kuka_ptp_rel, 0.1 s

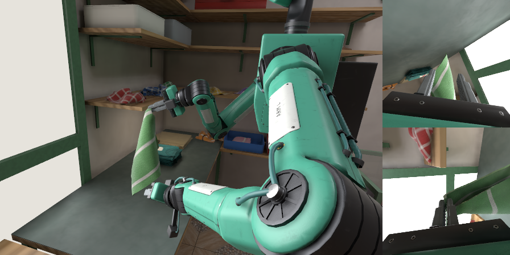R joints 40 -2 -65 117 -24 -100 -46, 535 103 1216, 92 8 -38, -36 -21 -91, 4. L joints -19 71 -34 125 -42 -17 56, 415 291 966, 75 -46 -47, 66 57 50, 46. Torso joints 825. Base. Camera 107 832 1387, 32 -90 -28, -94 -35 5

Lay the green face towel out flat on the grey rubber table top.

R: PTP_REL {A1 -0.78, A2 -0.68, A3 0.63, A4 -0.30, A5 -0.98, A6 -0.05, A7 2.12}
R: GRIP(4.2)
L: PTP_REL {A1 -0.05, A2 -0.01, A3 0.06, A4 -0.02, A5 -0.05, A6 0.04, A7 0.05}
